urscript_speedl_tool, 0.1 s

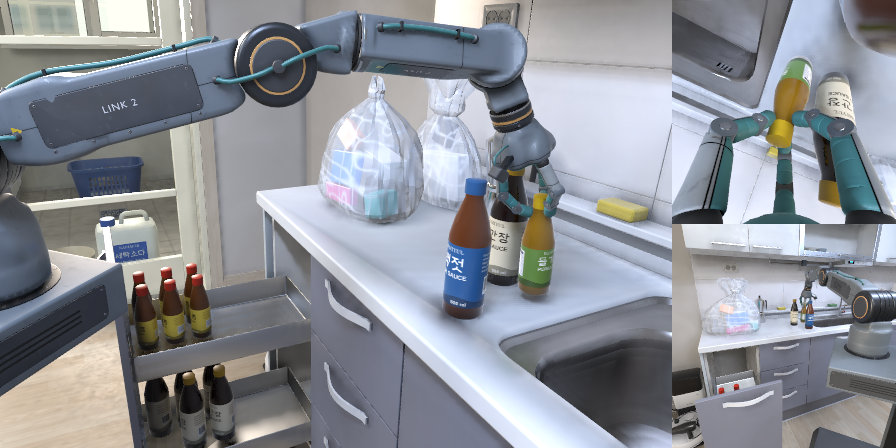R 334 251 790, 43 90 11, -33 5 94, 22, tips 0 -20 147, 16 9 146, -16 10 146. Camera 1285, 0 34 94, 100 -1 0

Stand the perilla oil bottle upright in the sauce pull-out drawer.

speedl(in_tool([-0.013, 0.002, -0.023, 0.00, 0.00, 0.00]), a=5)
rq_move(242)
set_thumb([0.000, 0.000, 0.000])
set_index([0.000, 0.000, 0.000])
set_middle([0.000, 0.000, 0.000])
